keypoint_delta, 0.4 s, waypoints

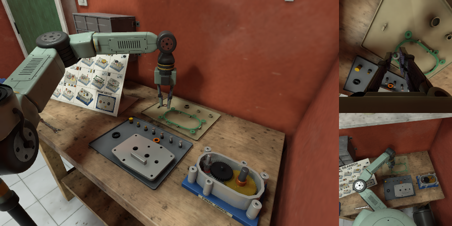R -6 362 649, 0 100 1, 100 0 -2, 19. Base. Camera 432, 2 54 84, 100 -4 0

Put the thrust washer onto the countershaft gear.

R569479353510500501491499490 B500500500
